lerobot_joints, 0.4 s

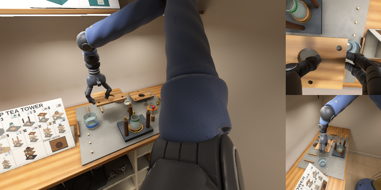R joints -27 128 13 109 -59 24 75, 662 -565 1020, 2 0 -100, 57 82 1, 59, tips 0 -42 176, 15 40 177, -15 40 178. Torso joints 645. Base. Head -62 32. Camera 97 -87 1483, 40 -75 -53, -88 -47 0
{"j1.pos": -27.1, "j2.pos": 128.4, "j3.pos": 13.1, "j4.pos": 109.2, "j5.pos": -59.2, "j6.pos": 24.4, "j7.pos": 75.3, "grip.pos": 39, "thumb_x.pos": 0.0, "thumb_y.pos": -41.8, "thumb_z.pos": 176.1, "index_x.pos": 15.2, "index_y.pos": 39.8, "index_z.pos": 177.5, "middle_x.pos": -15.2, "middle_y.pos": 39.9, "middle_z.pos": 177.7, "t1.pos": 645.3, "forward.pos": 0.0, "left.pos": 0.0, "turn_left.pos": 0.0, "pan.pos": -62.0, "tilt.pos": 31.9}

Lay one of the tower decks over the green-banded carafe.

{"j1.pos": -13.3, "j2.pos": 123.3, "j3.pos": 6.7, "j4.pos": 119.6, "j5.pos": -65.2, "j6.pos": 23.2, "j7.pos": 75.4, "grip.pos": 29, "thumb_x.pos": 0.0, "thumb_y.pos": -13.4, "thumb_z.pos": 168.8, "index_x.pos": 15.2, "index_y.pos": 16.7, "index_z.pos": 172.5, "middle_x.pos": -15.2, "middle_y.pos": 16.8, "middle_z.pos": 172.5, "t1.pos": 645.3, "forward.pos": 0.0, "left.pos": 0.1, "turn_left.pos": 0.0, "pan.pos": -61.9, "tilt.pos": 32.0}
